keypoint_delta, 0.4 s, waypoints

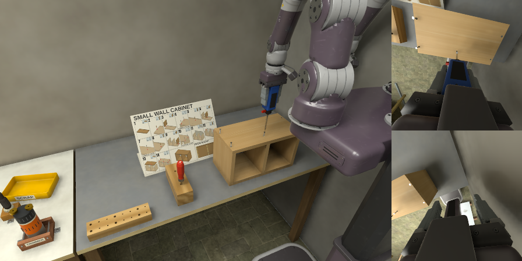R 630 481 1037, 0 100 -1, 99 0 17, 80. L 294 471 883, 2 100 -3, 93 -1 37, 46. Base. Camera 1659, -1 57 82, 100 2 0

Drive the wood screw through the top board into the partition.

L500507500491501496508500503 B500500500
